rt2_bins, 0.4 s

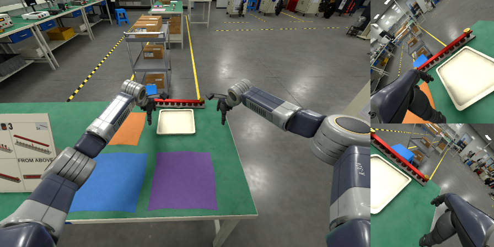R 725 -178 101, 0 1 -100, 100 0 0, 88, tips 15 -4 125, 24 97 126, 6 101 125, -10 40 66, -21 39 60. L 725 167 101, 0 0 -100, -100 0 0, 91, tips 15 7 124, 24 -97 127, 6 -101 126, -10 -40 66, -21 -39 60. Base. Head 0 43. Camera 119 0 612, 73 0 -68, 0 -100 0

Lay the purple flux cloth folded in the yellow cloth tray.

0 93 140 123 129 128 132 104 128 135 128 128 117 128 128 116 128 128 128 128 128 128 128 93 119 123 126 128 124 100 128 120 128 128 137 128 128 139 128 128 128 128 128 128 128 128 128 128 128 128
